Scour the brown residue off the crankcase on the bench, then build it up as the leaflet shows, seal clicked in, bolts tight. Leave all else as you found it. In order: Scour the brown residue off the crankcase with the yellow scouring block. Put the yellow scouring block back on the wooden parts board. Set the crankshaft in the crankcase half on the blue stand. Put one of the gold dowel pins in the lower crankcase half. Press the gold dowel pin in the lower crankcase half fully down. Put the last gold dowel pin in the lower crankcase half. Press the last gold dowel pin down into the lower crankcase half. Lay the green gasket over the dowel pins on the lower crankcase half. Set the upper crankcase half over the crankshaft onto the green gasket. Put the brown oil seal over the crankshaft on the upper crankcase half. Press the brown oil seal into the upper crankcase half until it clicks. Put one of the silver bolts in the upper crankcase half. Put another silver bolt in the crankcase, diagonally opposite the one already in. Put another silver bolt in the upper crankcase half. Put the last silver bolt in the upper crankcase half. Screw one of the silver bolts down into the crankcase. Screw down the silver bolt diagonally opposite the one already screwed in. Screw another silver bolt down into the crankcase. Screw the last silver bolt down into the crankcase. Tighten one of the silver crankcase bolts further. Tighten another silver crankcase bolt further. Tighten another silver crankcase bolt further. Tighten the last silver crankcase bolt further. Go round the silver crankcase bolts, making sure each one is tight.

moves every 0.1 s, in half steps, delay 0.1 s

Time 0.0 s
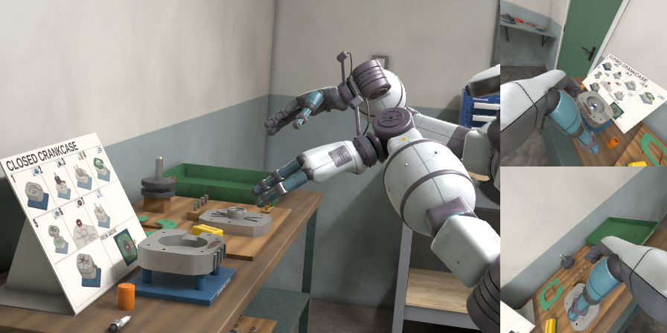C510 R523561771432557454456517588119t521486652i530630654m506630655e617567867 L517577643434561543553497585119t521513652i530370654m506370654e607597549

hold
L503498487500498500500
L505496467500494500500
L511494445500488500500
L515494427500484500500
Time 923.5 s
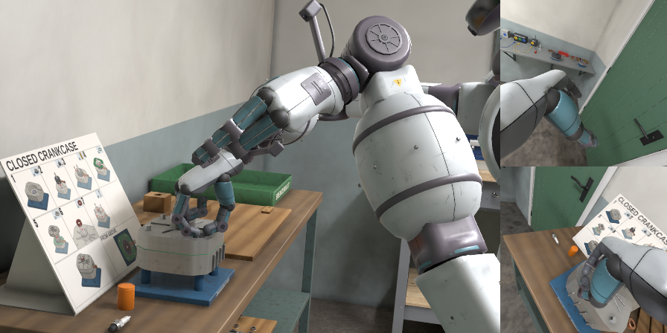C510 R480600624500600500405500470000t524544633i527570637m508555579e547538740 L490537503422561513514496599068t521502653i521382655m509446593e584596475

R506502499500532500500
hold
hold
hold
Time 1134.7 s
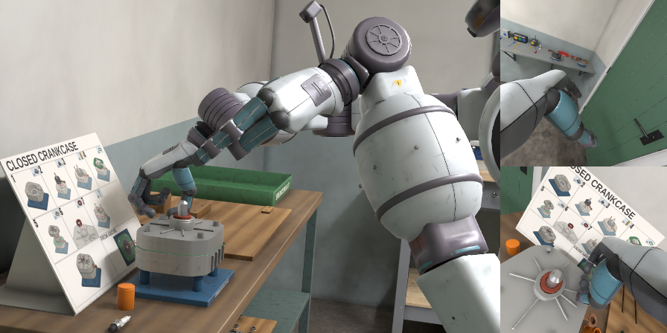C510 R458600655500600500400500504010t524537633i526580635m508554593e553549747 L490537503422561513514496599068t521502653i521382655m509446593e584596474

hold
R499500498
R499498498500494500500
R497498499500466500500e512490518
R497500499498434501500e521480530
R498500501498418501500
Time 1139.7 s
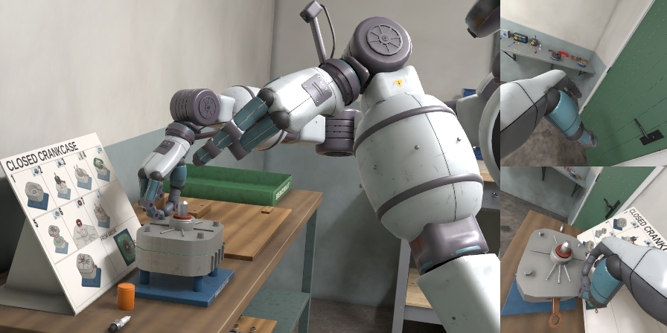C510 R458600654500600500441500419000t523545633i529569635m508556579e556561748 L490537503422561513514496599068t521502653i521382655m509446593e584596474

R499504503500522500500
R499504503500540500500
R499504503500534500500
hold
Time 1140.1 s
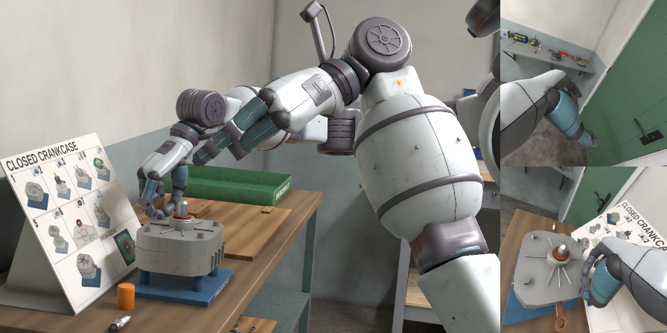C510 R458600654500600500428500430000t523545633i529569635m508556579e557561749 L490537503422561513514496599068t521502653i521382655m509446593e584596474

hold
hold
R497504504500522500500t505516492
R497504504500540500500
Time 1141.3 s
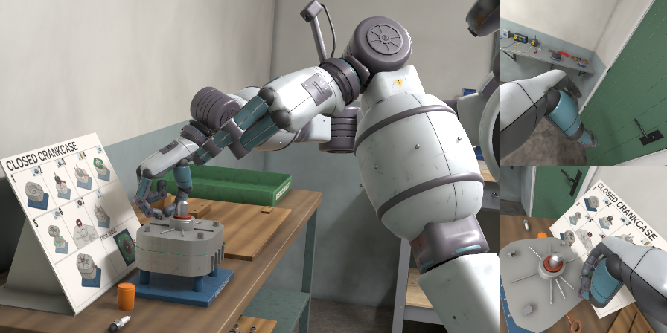C510 R458600655499600500407499462000t522545633i529569635m508556579e558560750 L490537503422561513514496599068t521502653i521382655m509446593e584596474

R499506498502504499500
hold
hold
R500506500500522500500
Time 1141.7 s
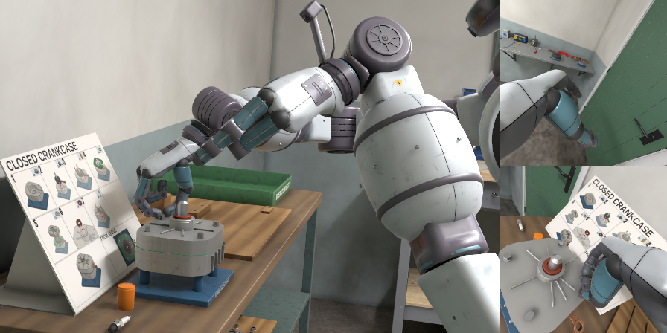C510 R458600655500600500406500465000t522545633i529569635m508556579e557560750 L490537503422561513514496599068t521502653i521382655m509446593e584596474

R500506500500540500500
R502506499500532500500
hold
hold
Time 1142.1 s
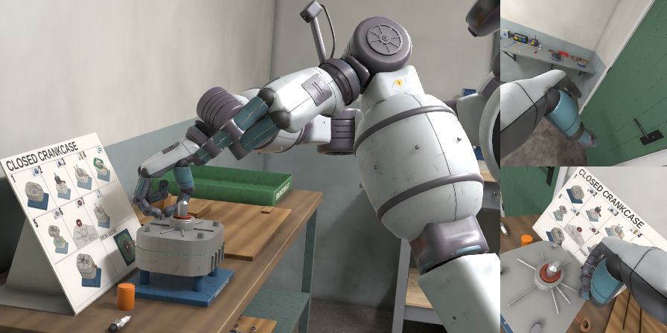C510 R458600655499600499401499484000t522545633i529569635m508556579e557561749 L490537503422561513514496599068t521502653i521382655m509446593e584596474

R500506496502500499500
Rt508517491
hold
R501506497500512500500
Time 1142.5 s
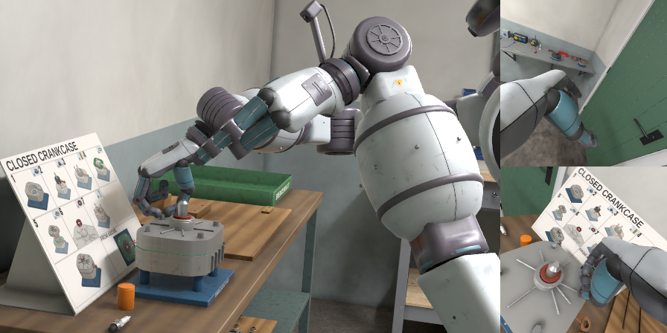C510 R458600655500600500401500484000t522545633i529569635m508556579e556561748 L490537503422561513514496599068t521502653i521382655m509446593e584596474

R501506497500532500500e487500484
R502506495500536500500
R501506493502522499500
hold
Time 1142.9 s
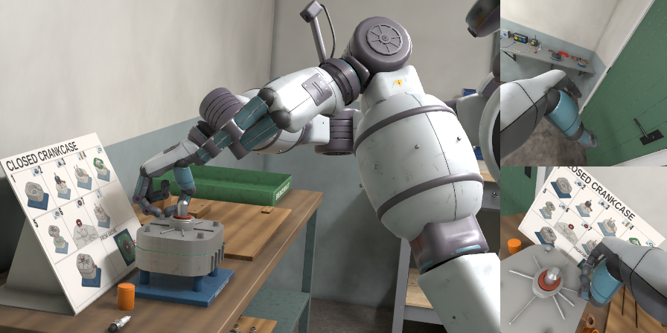C510 R458600656499600499400499502000t523544633i529568635m508556579e555561747 L490537503422561513514496599068t521502653i521382655m509446593e584596474

hold
R499500498500500500500
hold
hold
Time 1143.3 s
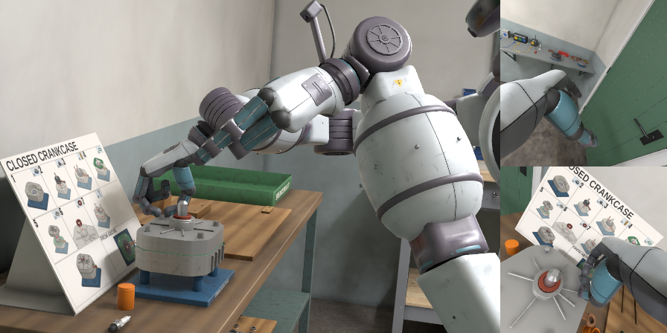C510 R458600656500600500400500503000t524544633i529568635m508556579e555561746 L490537503422561513514496599068t521502653i521382655m509446593e584596474

hold
R500500500
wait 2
Rt506518490i501486492
Rt506517490i502487492
Rt503508496i500493496
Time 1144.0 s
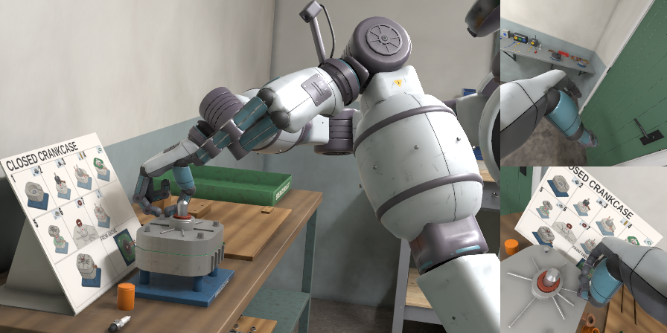C510 R458599656500600500400500503000t525544634i530568635m508556579e555561747 L490537503422561513514496599068t521502653i521382655m509446593e584596474

Rt499500500i499500500
Rt499499500i501501500
Rt499499500
Rt500498500i500502500
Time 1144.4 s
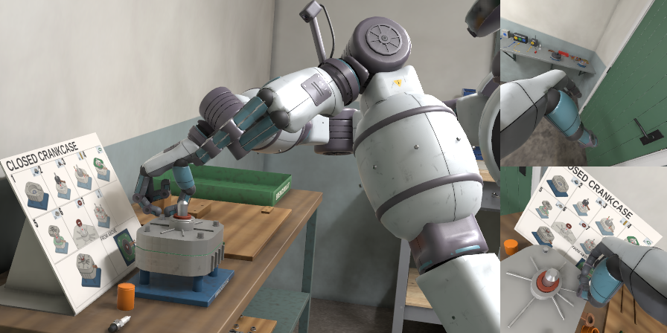C510 R458599656500600500400500503000t525544634i529568635m508556579e555561747 L490537503422561513514496599068t521502653i521382655m509446593e584596474

Rt500498500i500502500
Rt500494500i500507500m500500501
Rt499493500i498509501m500499506
Rt500495500i498508501m500498509
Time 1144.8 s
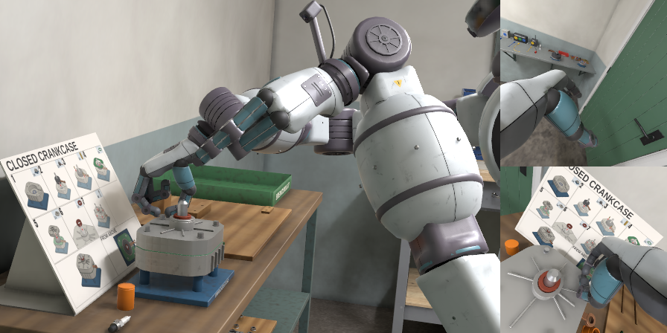C510 R458600656500600500400500503002t525541634i529571634m508556579e555561746 L490537503422561513514496599068t521502653i521382655m509446593e584596474

Rt500499500m500498509
Ri499502500m500500507
Rm500500505
R500502496
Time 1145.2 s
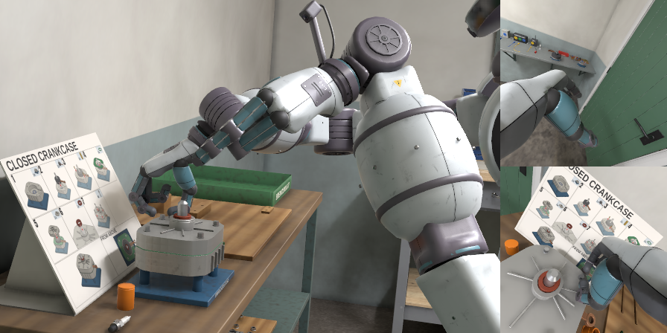C510 R458600656500600500400500503009t524537634i527579635m508554589e555561746 L490537503422561513514496599068t521502653i521382655m509446593e584596474

R500504491m500500502
hold
R500502496
hold
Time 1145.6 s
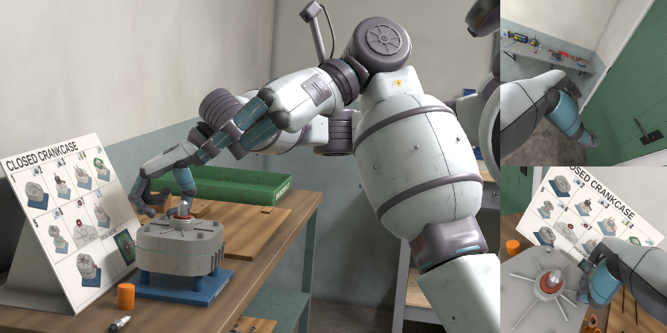C510 R458600655500600500400500503009t524537634i526579635m508554592e554561746 L490537503422561513514496599068t521502653i521382655m509446593e584596474

hold
R500496500
R500478500
R502454499
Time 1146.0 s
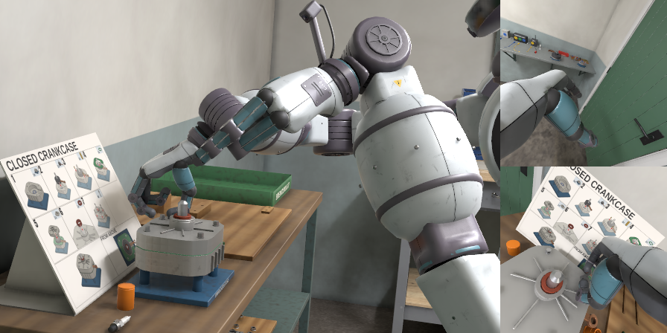C510 R458600655500600500400500503009t524537634i526579635m508554593e554561746 L490537503422561513514496599068t521502653i521382655m509446593e584596474

R508430498
R514422497502496499500e493456504
R514440497502484499500
R511470496500470500500
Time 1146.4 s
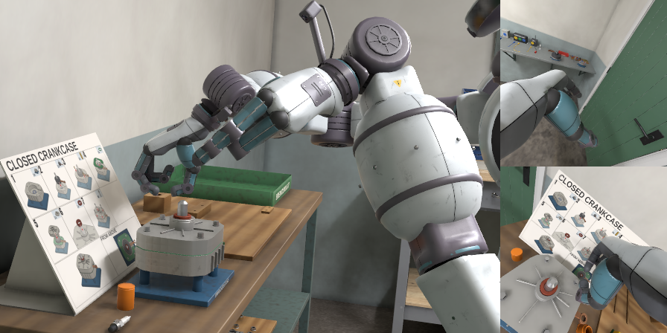C510 R460586654500600500400500501009t524537634i526579635m508554593e553555746 L490537503422561513514496599068t521502653i521382655m509446593e584596474

R511492499500462500500
R509494500500460500500
R511496499499460498500
R513496495499460498500
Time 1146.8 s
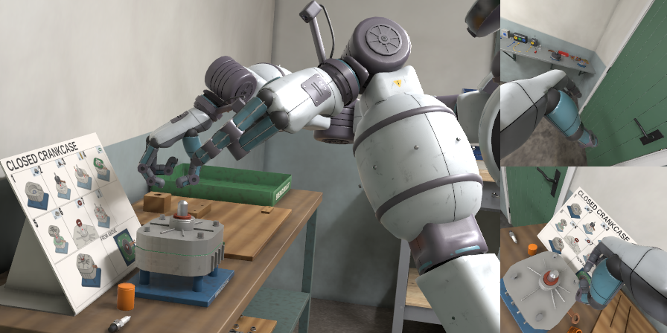C510 R462583654499600501403500475009t524537634i526579635m508554593e555553749 L490537503422561513514496599068t521502653i521382655m509446593e584596474

R516496496500460500500e513498516
R516496496498460501500e513498516
R517500497497460499500
R517502497499460498500
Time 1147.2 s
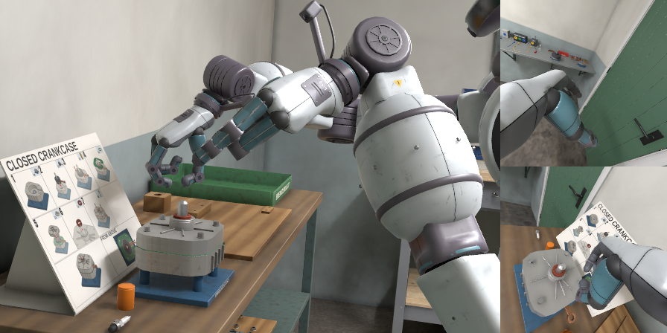C510 R465583653499600501414500449009t524537634i526579635m508554593e558553752 L490537503422561513514496599068t521502653i521382655m509446593e584596474

R516500496499462498500
R516500496499462498500
R516500496499460498500
R516500496500460500500
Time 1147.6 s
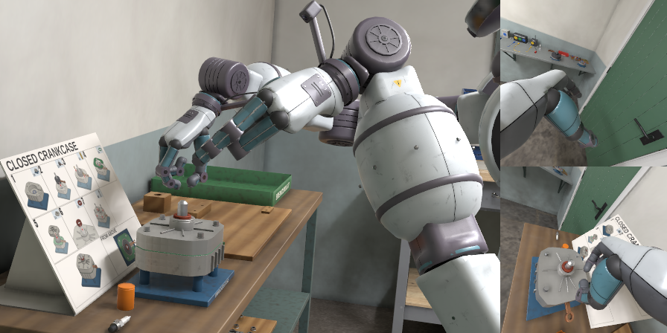C510 R469583652500600500431500427009t524537634i526579635m508554593e559555753 L490537503422561513514496599068t521502653i521382655m509446593e584596474

R518500495500460500500
R518502495500460500500
R516500496499462498500e492502490
R516500496501462497500e489500488
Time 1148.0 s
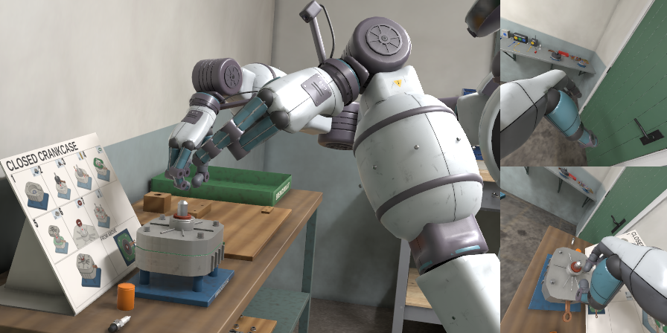C510 R472583651499600500454500411009t524537634i526579635m508554593e559557752 L490537503422561513514496599068t521502653i521382655m509446593e584596474

R518500495501460497500e488500486
R518502495500460500500
R516498496500460500500
R516500496501460497500
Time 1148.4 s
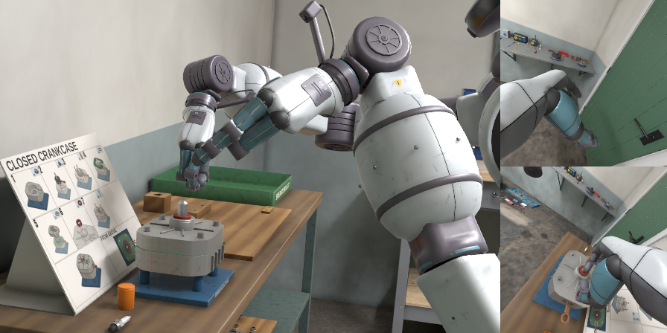C510 R476583650499600500481500402009t524537634i526579635m508554593e557557750 L490537503422561513514496599068t521502653i521382655m509446593e584596474

R518500495501460497500
R516502496500462500500
R516500496500462500500
R516502496502460499500
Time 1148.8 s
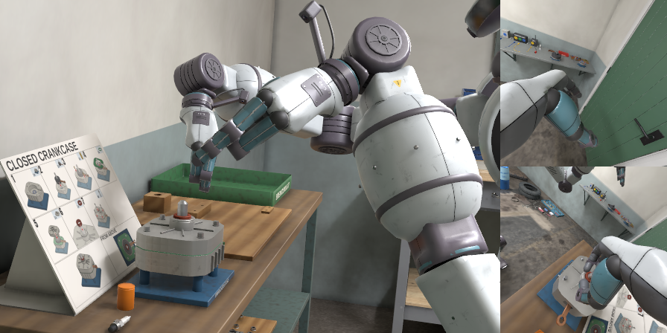C510 R479583649499600500508500400009t524537634i526579635m508554593e554559746 L490537503422561513514496599068t521502653i521382655m509446593e584596474

R516504496502460499500e482496476
R513504495501460497500e481492474
R511504496501462497500
R510506497502462499500
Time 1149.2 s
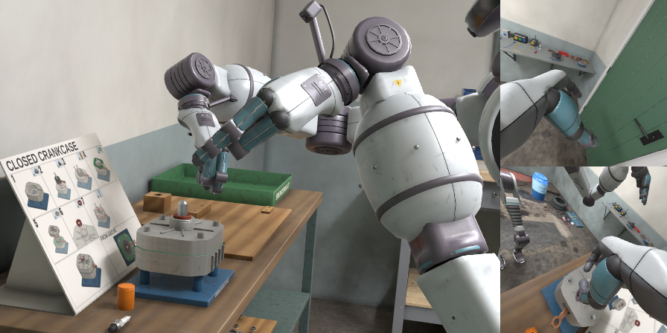C510 R482583648500600500536500407009t524537634i526579635m508554593e550559741 L490537503422561513514496599068t521502653i521382655m509446593e584596474

R510506497502466499500
R508508498500470500500
R510516497500480500500
R512530498502490499500
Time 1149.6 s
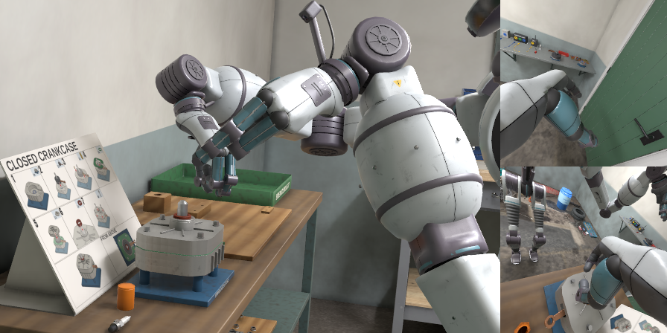C510 R484585647500600500557500418009t524537634i526579635m508554593e547559736 L490537503422561513514496599068t521502653i521382655m509446593e584596474

R511542499502496499500
R506548499e507520505
R502546499e507518505
R500536500e506514503
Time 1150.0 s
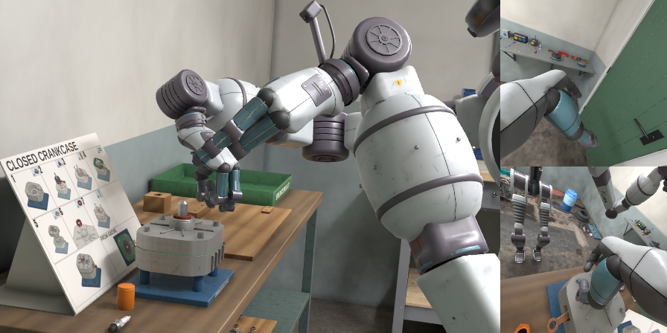C510 R486594647500600501559500419009t524537634i526579635m508554593e547563735 L490537503422561513514496599068t521502653i521382655m509446593e584596474

R500520500
hold
R502502499
hold
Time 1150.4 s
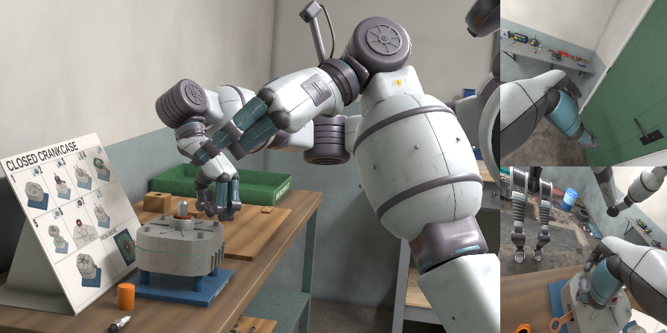C510 R486597647500600501559500419009t524537634i526579635m508554593e548565735 L490537503422561513514496599068t521502653i521382655m509446593e584596474

hold
R500504500
R500508500
R500512500
R498512501498500501500
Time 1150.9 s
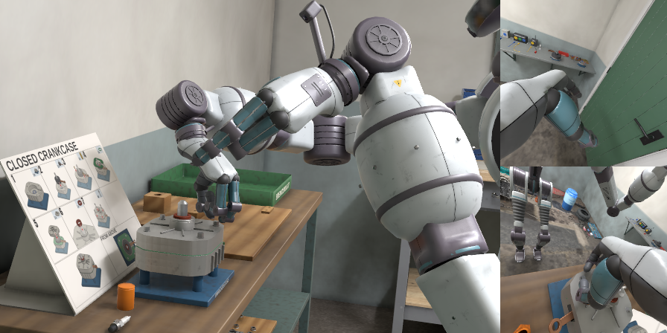C510 R486598647500600501559500419009t524537634i526579635m508554593e548565736 L490537503422561513514496599068t521502653i521382655m509446593e584596474

hold
hold
hold
hold
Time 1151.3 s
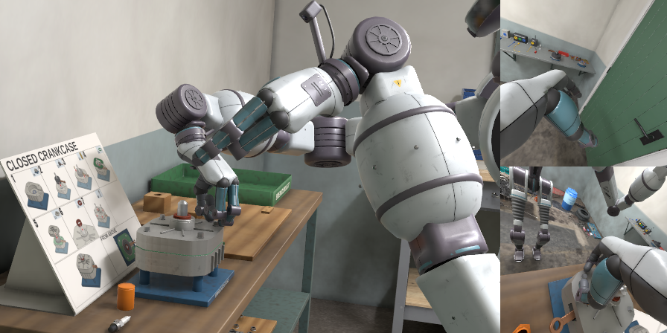C510 R486600647500600500559500419009t524537634i526579635m508554593e549566736 L490537503422561513514496599068t521502653i521382655m509446593e584596474

hold
R501502497
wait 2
R500500500502502499500
hold
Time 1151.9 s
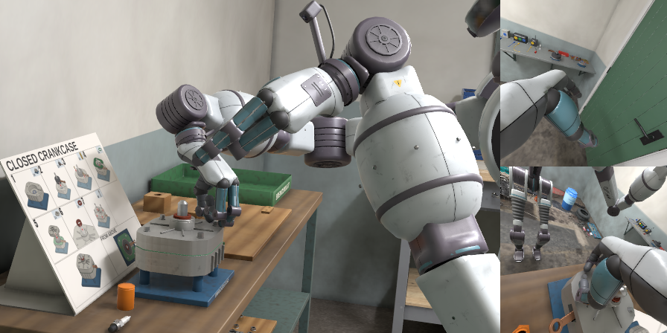C510 R486600647500600500559500419009t524537634i526579635m508554593e549566736 L490537503422561513514496599068t521502653i521382655m509446593e584596474

hold
R499502503497500499500t500502500i500498500
R499504503t500505500i500495500
hold
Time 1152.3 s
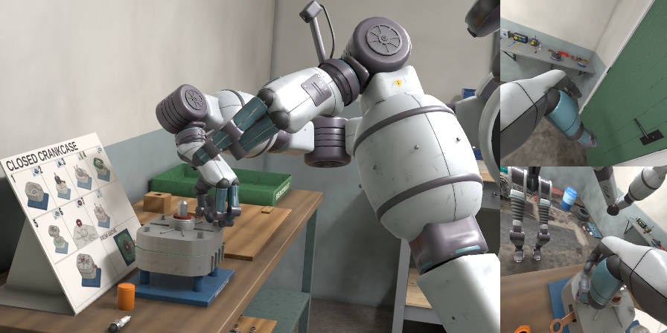C510 R486600647500600500558500419009t524538634i526579635m508554593e549566736 L490537503422561513514496599068t521502653i521382655m509446593e584596474

Ri501495500
R500500500500502500500t500503500i501495500
R500500500500506500500i501495500
R500500500500522500500t500503500i499500500
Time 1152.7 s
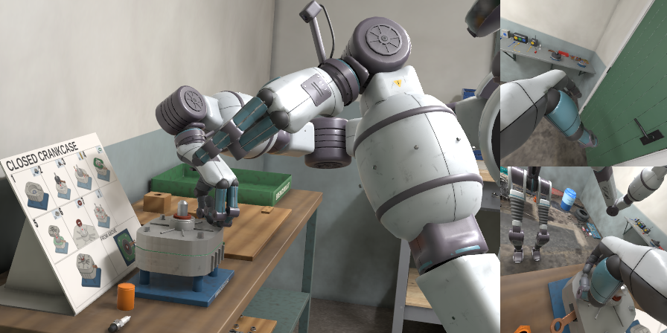C510 R486600647500600499558499418001t524542634i527573635m508554593e549567736 L490537503422561513514496599068t521502653i521382655m509446593e584596474

R498500501500536500500t500500499i500501500
R499500503500530500500t501505497i501494497m500500499
Rt501512493i502487493m500500496
Rt502516491i503482489
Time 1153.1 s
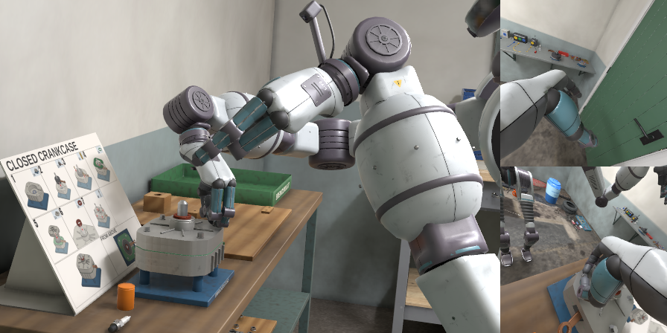C510 R486600647501600500542500409000t525544633i527573636m508554592e552568740 L490537503422561513514496599068t521502653i521382655m509446593e584596474

Rt502515492i504482490m500500496
Rm500500496
R499500503500510500500t501516492m500500496
R497500502500530500500t503516492m500500496e517496527
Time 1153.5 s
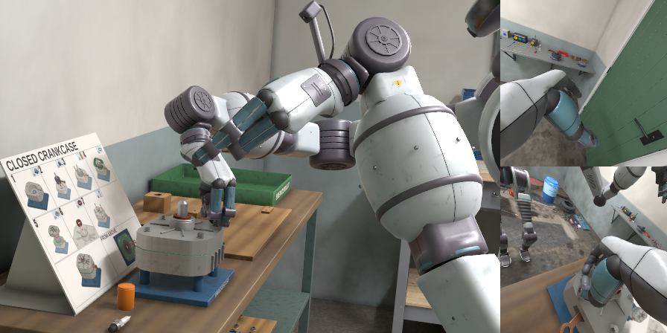C510 R486600647501600499541499409000t524545632i527571636m508554587e552568740 L490537503422561513514496599068t521502653i521382655m509446593e584596474

R497500502500536500500m500500496
hold
Rm500500496
R496500500500502500500
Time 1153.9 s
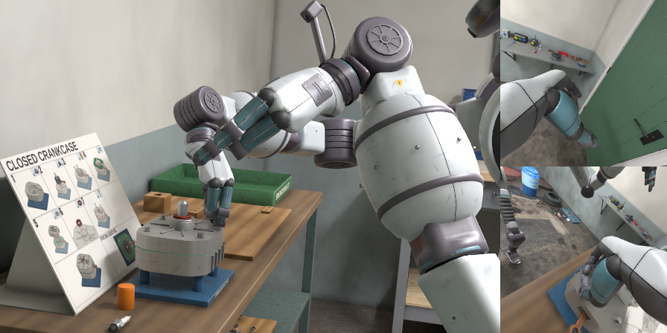C510 R486600647501600499525499403000t523546633i527571636m509555582e555568744 L490537503422561513514496599068t521502653i521382655m509446593e584596474

hold
Rm500501498
R497500502500504500500
R497500502500520500500
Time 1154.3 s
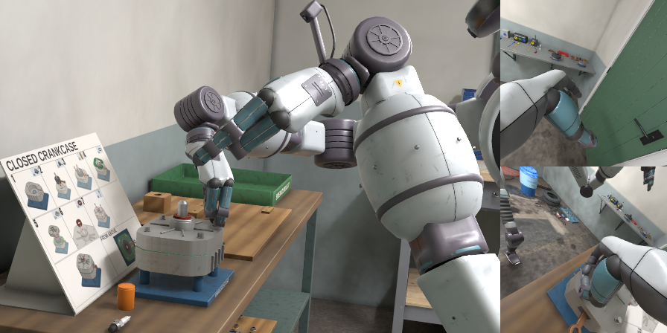C510 R486600647501600499524499403000t523545633i527571636m509555579e555568745 L490537503422561513514496599068t521502653i521382655m509446593e584596474

R497500502500536500500
R497500502500530500500
hold
hold
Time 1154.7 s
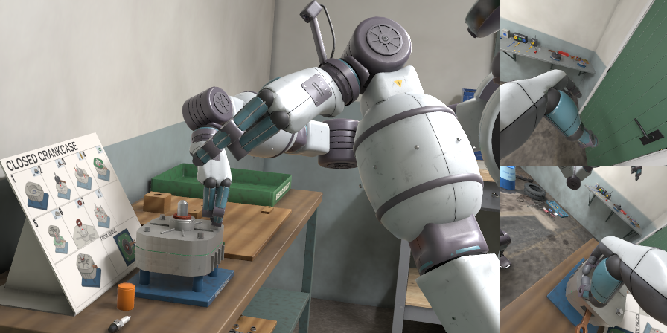C510 R486600647500600499507499400000t523546633i527571636m509556578e558569748 L490537503422561513514496599068t521502653i521382655m509446593e584596474

hold
R497500502500520500500
R497500502500538500500
R499500503500532500500
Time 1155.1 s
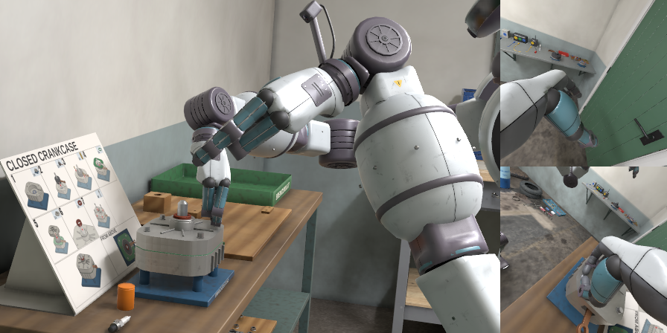C510 R485600647500600500502500400000t524545633i527570635m509556578e559569749 L490537503422561513514496599068t521502653i521382655m509446593e584596474

hold
hold
hold
hold
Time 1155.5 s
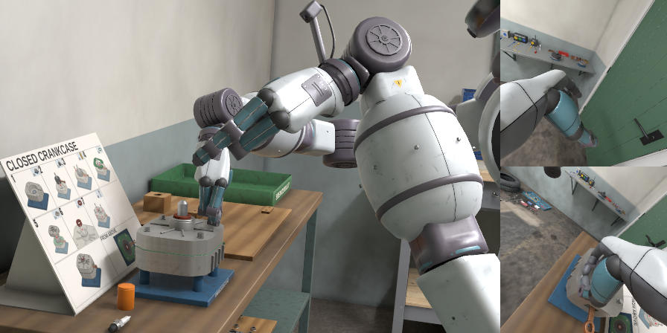C510 R485600647500600500488500401000t524546633i527570635m509556578e562569752 L490537503422561513514496599068t521502653i521382655m509446593e584596474

R501502502500520500500
R501502502500538500500e520492523
R501502502500532500500
hold
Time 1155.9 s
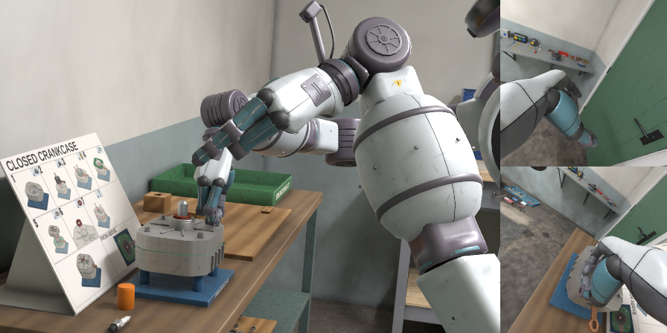C510 R485600648500600500472500404000t523546633i527570635m509556578e563568754 L490537503422561513514496599068t521502653i521382655m509446593e584596474

hold
hold
hold
R499502503500522500500
R499502503500538500500
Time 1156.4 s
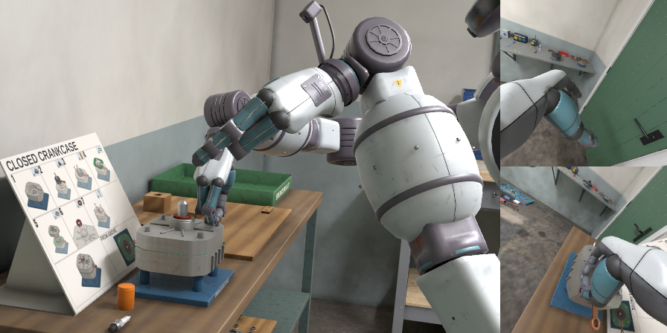C510 R485600648500600500470500405000t523546633i527570635m509556578e564568755 L490537503422561513514496599068t521502653i521382655m509446593e584596474

R499502503500532500500
hold
Rt506516491
hold
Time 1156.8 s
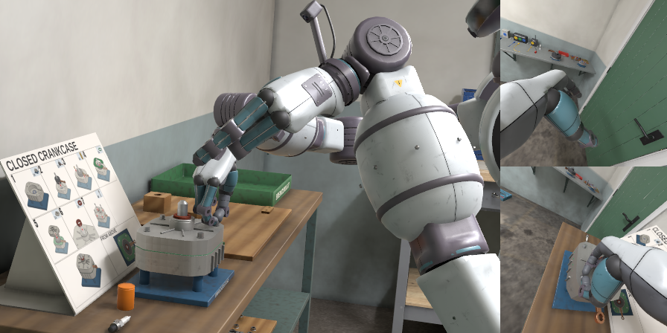C510 R485600648500600500453500412000t522546633i527570635m509556578e566567757 L490537503422561513514496599068t521502653i521382655m509446593e584596474

hold
R501502502500522500500
R501502502500538500500
R501502502500532500500
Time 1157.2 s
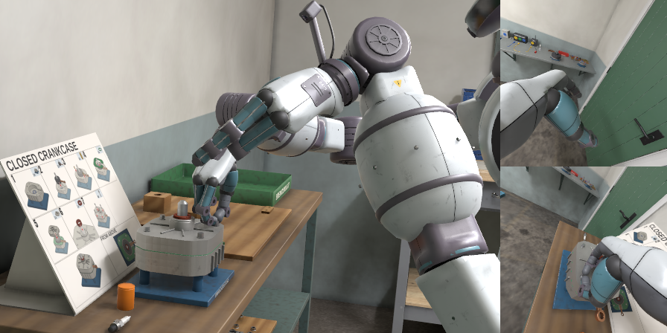C510 R485600648500600500445500416000t523546633i527570635m509556578e567567757 L490537503422561513514496599068t521502653i521382655m509446593e584596474

hold
hold
hold
Rt503509496i501492496
Rt499500500i500499500
